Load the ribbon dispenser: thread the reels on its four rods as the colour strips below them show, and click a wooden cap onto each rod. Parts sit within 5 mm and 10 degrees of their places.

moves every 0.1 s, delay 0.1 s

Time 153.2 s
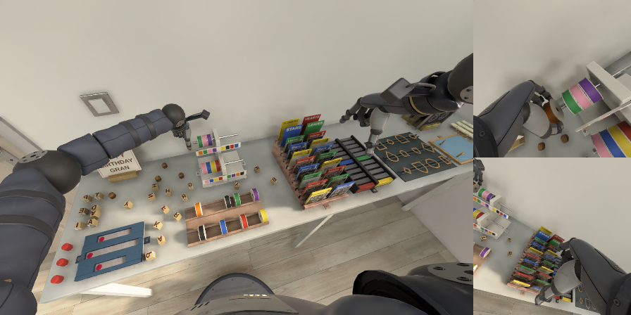C550 R572576333500600500487500599072t515488623i516605624m506543574r490540567l479539559e631529250 L445636384503599490528490405030t515484624i515423625m506455562r490457556l478458551e404573300

hold
hold
hold
hold
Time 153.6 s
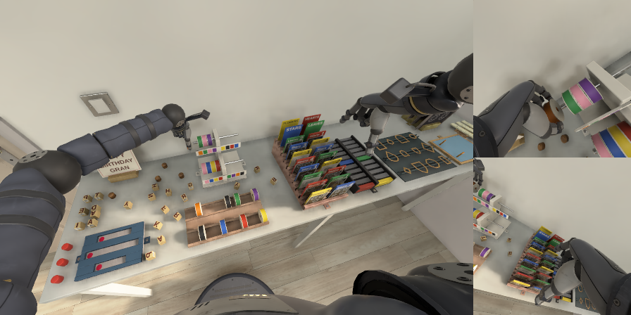C550 R572576333500600500487500599072t515488623i516605624m506543574r490540567l479539559e631529250 L445636384503599490528490405030t515484624i515423625m506455562r490457556l478458551e404573300

hold
hold
hold
hold
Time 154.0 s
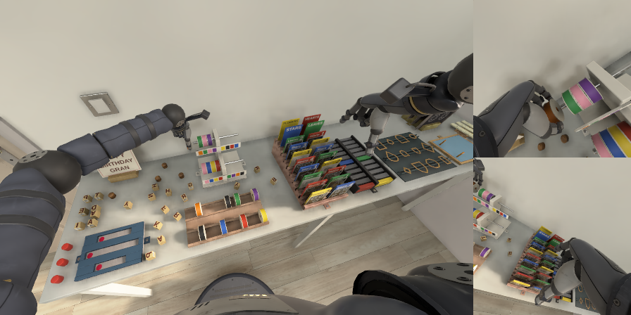C550 R572576333500600500487500599072t515488623i516605624m506543574r490540567l479539559e631529250 L445636384503599490528490405030t515484624i515423625m506455562r490457556l478458551e404573300

hold
hold
hold
hold
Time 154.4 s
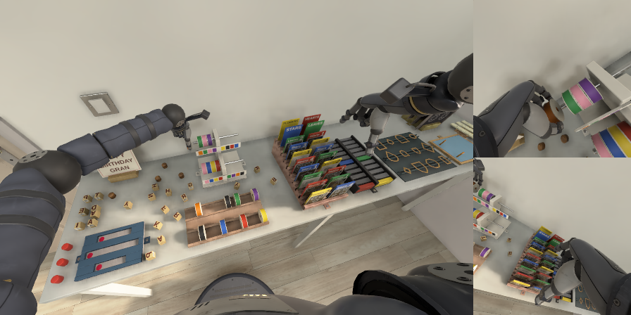C550 R572576333500600500487500599072t515488623i516605624m506543574r490540567l479539559e631529250 L445636384503599490528490405030t515484624i515423625m506455562r490457556l478458551e404573300

hold
hold
hold
hold
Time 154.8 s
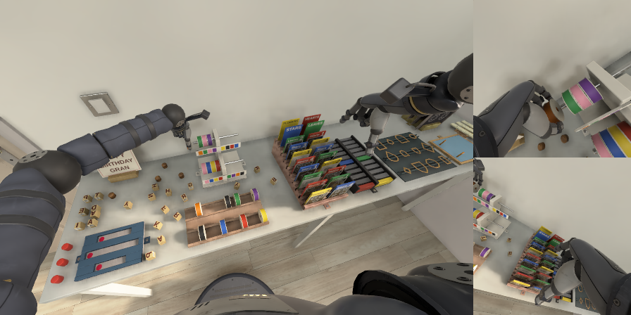C550 R572576333500600500487500599072t515488623i516605624m506543574r490540567l479539559e631529250 L445636384503599490528490405030t515484624i515423625m506455562r490457556l478458551e404573300

hold
hold
hold
hold
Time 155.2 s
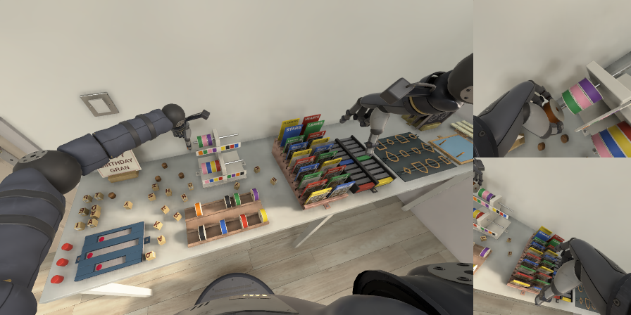C550 R572576333500600500487500599072t515488623i516605624m506543574r490540567l479539559e631529250 L445636384503599490528490405030t515484624i515423625m506455562r490457556l478458551e404573300

hold
hold
hold
hold
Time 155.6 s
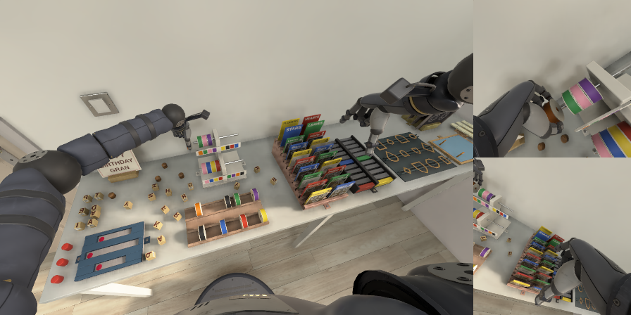C550 R572576333500600500487500599072t515488623i516605624m506543574r490540567l479539559e631529250 L445636384503599490528490405030t515484624i515423625m506455562r490457556l478458551e404573300

hold
hold
hold
hold
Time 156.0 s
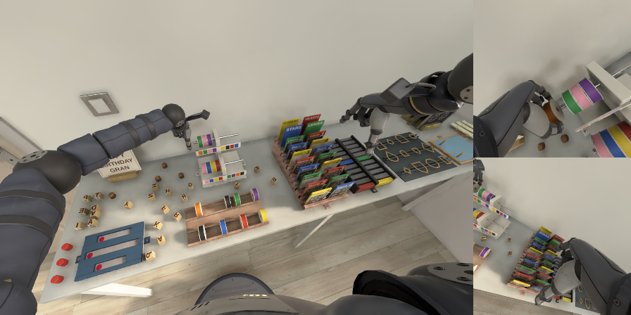C550 R572576333500600500487500599072t515488623i516605624m506543574r490540567l479539559e631529250 L445636384503599490528490405030t515484624i515423625m506455562r490457556l478458551e404573300

hold
hold
hold
hold
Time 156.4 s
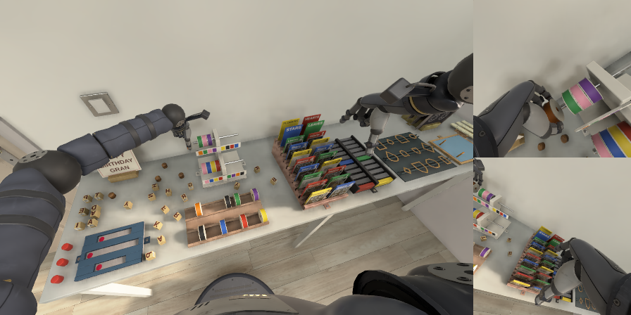C550 R572576333500600500487500599072t515488623i516605624m506543574r490540567l479539559e631529250 L445636384503599490528490405030t515484624i515423625m506455562r490457556l478458551e404573300

hold
hold
hold
hold
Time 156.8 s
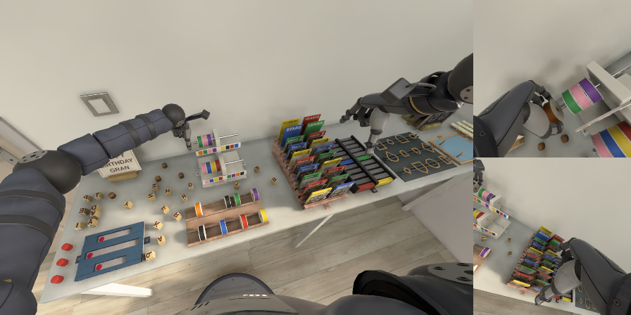C550 R572576333500600500487500599072t515488623i516605624m506543574r490540567l479539559e631529250 L445636384503599490528490405030t515484624i515423625m506455562r490457556l478458551e404573300

hold
hold
hold
hold
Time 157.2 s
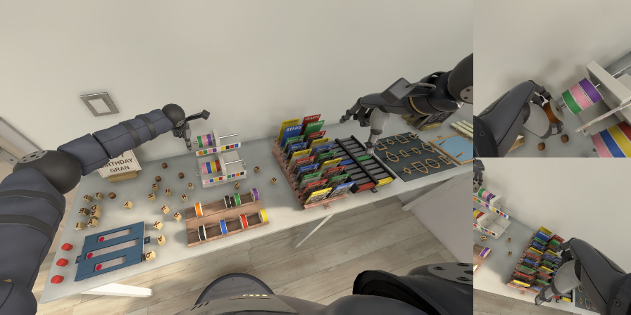C550 R572576333500600500487500599072t515488623i516605624m506543574r490540567l479539559e631529250 L445636384503599490528490405030t515484624i515423625m506455562r490457556l478458551e404573300

hold
hold
hold
hold
